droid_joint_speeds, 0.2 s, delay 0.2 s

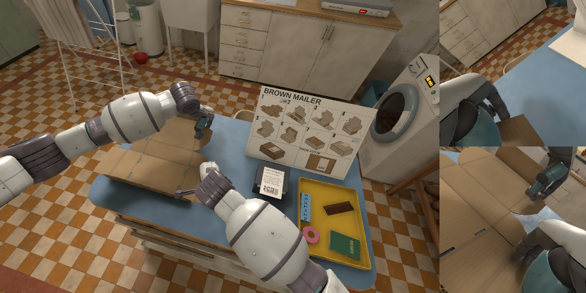R joints 69 53 -62 121 34 -67 50, 649 -152 21, 1 1 -100, 96 27 1, 97, tips 21 -2 153, 30 114 155, 6 116 153. L joints 88 13 -63 71 40 -76 42, 878 -67 58, -15 0 -99, -98 16 15, 29, tips 24 -25 134, 25 -93 136, 9 -55 92. Torso joints 450. Base. Camera 309 -257 730, 60 12 -79, 26 -97 5

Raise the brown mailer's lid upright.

[0.00, 0.00, 0.00, 0.00, 0.00, 0.00, 0.00, 0.21, 0.000, 0.000, 0.000, 0.000, 0.000, 0.000, 0.000, 0.000, 0.000, 0.06, 0.12, 0.07, 0.42, 0.06, -0.32, 0.15, 0.77, 0.000, 0.000, 0.000, 0.000, 0.000, 0.000, 0.000, 0.000, 0.000, 0.000, 0.000, 0.000, 0.00]
